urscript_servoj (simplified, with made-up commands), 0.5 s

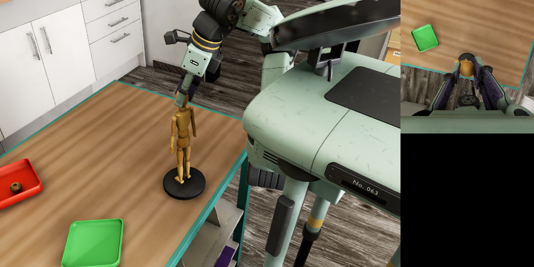R joints 61 124 -23 117 -41 108 64, 428 107 307, 31 14 -94, 43 -90 0, 28. Torso joints 597. Base. Camera -57 606 741, 51 -60 -62, -75 -66 1
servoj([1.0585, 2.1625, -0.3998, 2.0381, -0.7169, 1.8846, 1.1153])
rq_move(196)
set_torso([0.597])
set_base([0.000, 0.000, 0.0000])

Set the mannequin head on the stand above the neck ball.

servoj([1.0175, 2.1658, -0.4041, 2.0424, -0.7340, 1.9170, 1.2365])
rq_move(216)
set_torso([0.598])
